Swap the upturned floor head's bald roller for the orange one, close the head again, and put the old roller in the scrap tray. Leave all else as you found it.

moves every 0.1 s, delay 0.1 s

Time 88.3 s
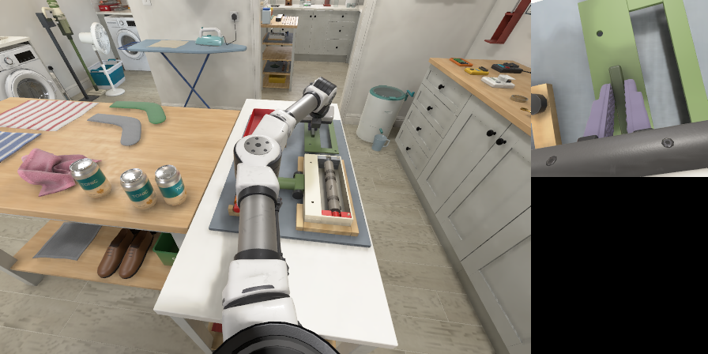C543 R549617444508584553599500486013e496571336

hold
hold
R499506500
R498511500
R499512500
R500510500
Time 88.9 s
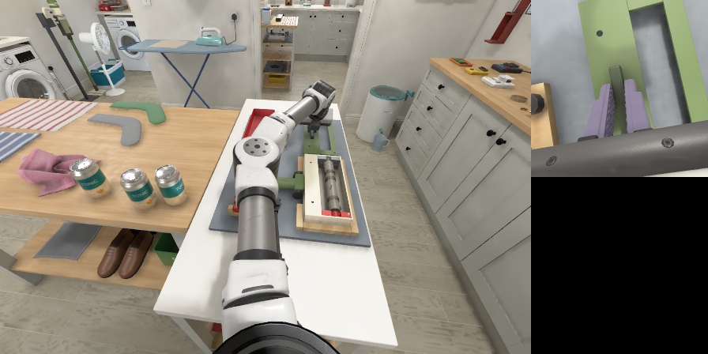C543 R548619445508584554599500486013e495572336

R500508500
R500506500
hold
R500501500500500500523
hold
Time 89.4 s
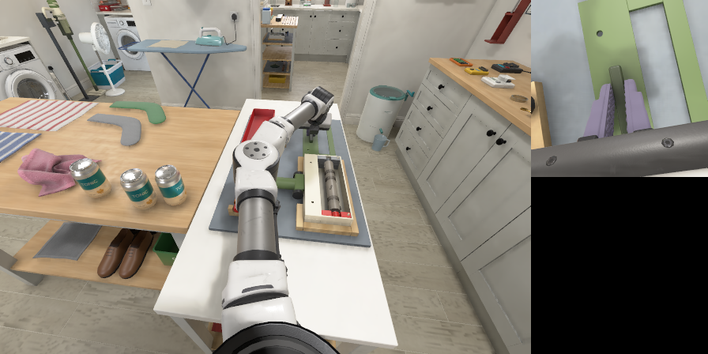C543 R548623445508584553599500486013e495574336

hold
hold
hold
hold
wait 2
R500491500
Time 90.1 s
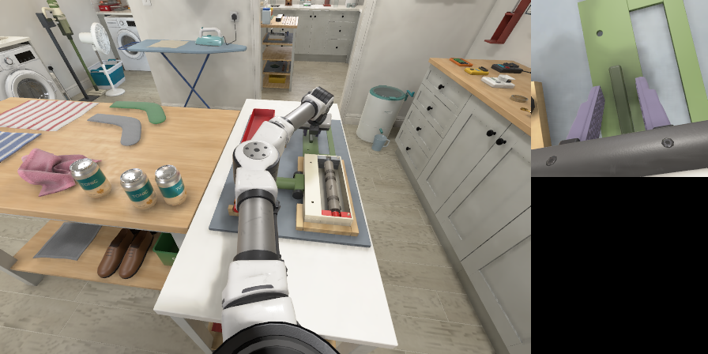C543 R548623445508584553599500486036e495574336

R501480499500500500504
R501469496
R501464490
R500467479501500500500
R501474467
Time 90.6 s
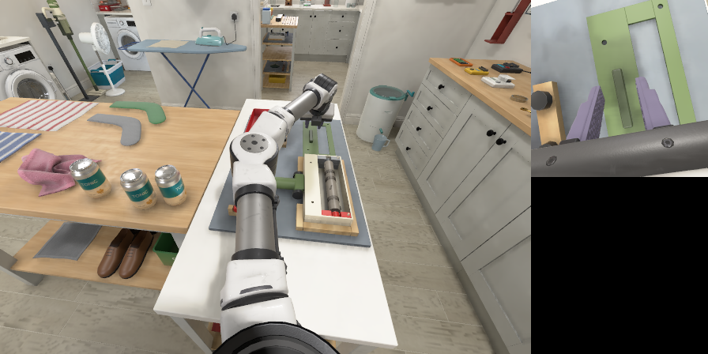C543 R549611443508584554599500486040e494568336

R501484457501500500500
R502492451501500500500
R502497448501500500500
R502498448
R502498449501500500500
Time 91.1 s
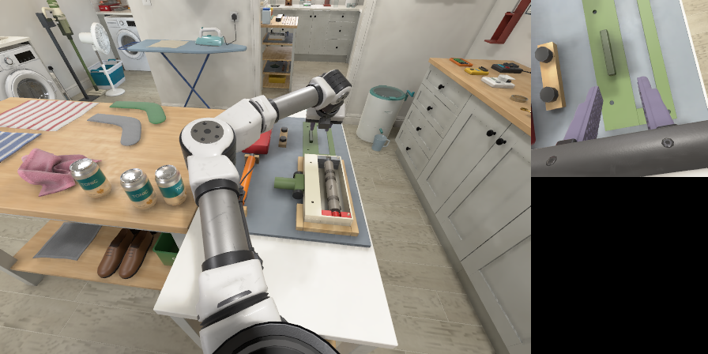C543 R549603419508582556599500486040e474558330

R503498449
R503497448501500500500
R503497448
R502498449500499500500
R502498453500499500500
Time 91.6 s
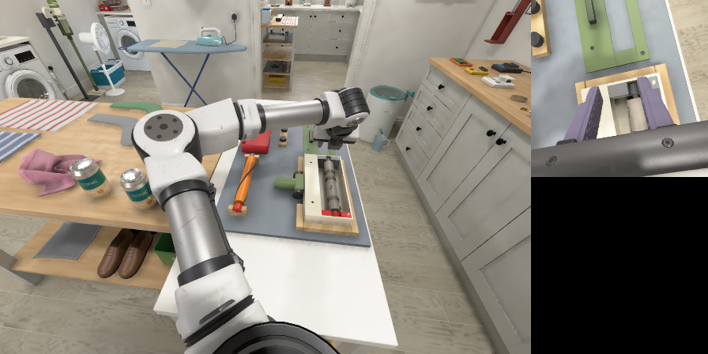C543 R550601391508581559599500486040e462551322

R502498463501500500500e491502496
R502499474e493513501
R501500487e497510502
R500500496e499505501
hold
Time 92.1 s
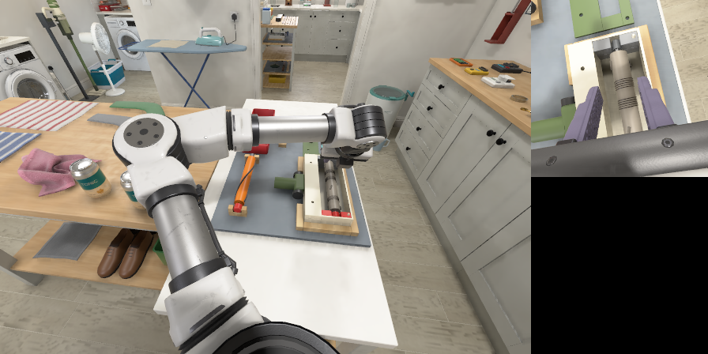C543 R551600374508580560599500487040e457552320

hold
R500509495
R500519489
R499526486
R499530487
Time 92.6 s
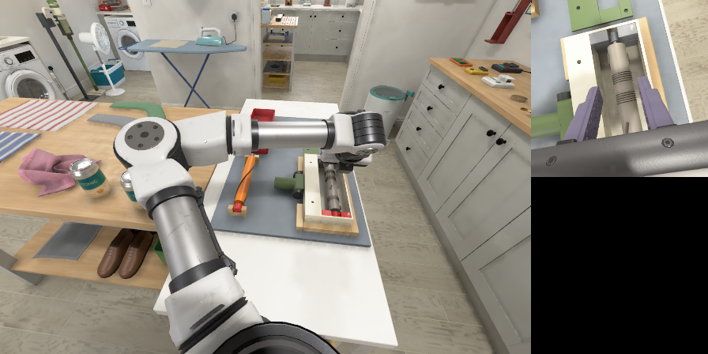C543 R551604372508580560599500487040e457554320

R500530492
R500526497
R500519499
R500513499
hold
